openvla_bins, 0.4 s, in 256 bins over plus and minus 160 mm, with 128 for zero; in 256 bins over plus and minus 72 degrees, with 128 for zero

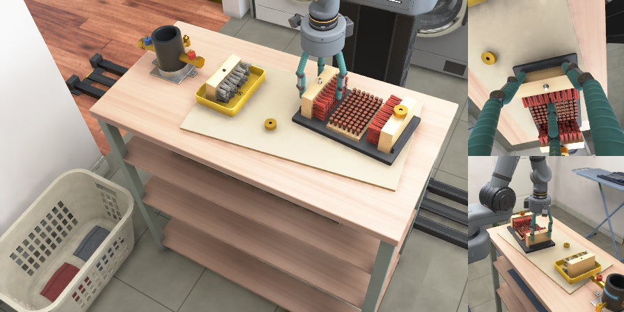R 219 -174 1236, 11 62 78, 12 -79 61, 85. Base. Camera 961, -10 -62 -78

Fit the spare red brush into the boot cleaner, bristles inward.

128 128 129 128 128 128 155 128 128 128
